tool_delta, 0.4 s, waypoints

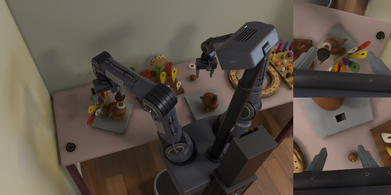R 327 1160 1049, 4 100 0, -100 4 -2, 67. L -176 978 753, 0 100 0, -91 0 -42, 110. Base. Camera 1318, 0 79 61, 100 0 0

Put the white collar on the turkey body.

R360525548503476536500 L500500500 B500500500
